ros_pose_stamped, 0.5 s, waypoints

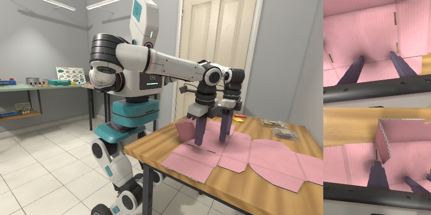R 483 -141 831, -8 18 -98, 19 97 16, 0. L 550 13 824, 0 0 -100, 2 100 0, 80. Base. Camera 648 -676 1090, -52 82 -24, 83 55 5
right_pose: {position: {x: 0.4826, y: -0.1405, z: 0.8311}, orientation: {x: -0.092, y: -0.991, z: -0.084, w: 0.051}}
right_gripper: {position: 0.0000}
left_pose: {position: {x: 0.5502, y: 0.0126, z: 0.8242}, orientation: {x: -0.008, y: -1.000, z: 0.001, w: 0.002}}
left_gripper: {position: 0.0799}
base: {forward: 0.0000, left: 0.0000, turn_left: 0.000}

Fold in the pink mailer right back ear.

right_pose: {position: {x: 0.5566, y: -0.2178, z: 0.8295}, orientation: {x: -0.038, y: -0.999, z: -0.031, w: 0.016}}
right_gripper: {position: 0.0002}
left_pose: {position: {x: 0.6070, y: 0.0263, z: 0.8162}, orientation: {x: -0.008, y: -1.000, z: 0.000, w: 0.002}}
left_gripper: {position: 0.0797}
